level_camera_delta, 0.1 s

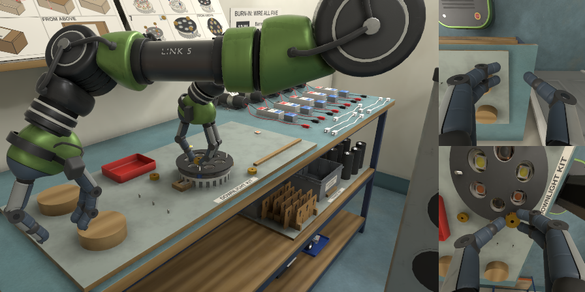R -49 332 747, 2 100 0, 91 -2 -40, 16, tips 0 -18 145, 12 15 146, -12 15 146. L -228 293 416, 0 100 0, -71 0 -70, 36, tips 0 27 145, 12 -26 147, -12 -26 146. Base. Camera 425, 0 38 93, 100 0 0

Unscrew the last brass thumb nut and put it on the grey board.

R499498497500501500485t500507498i500495498m500492498 L500500500500500500499i500500500m500500500 B500500500
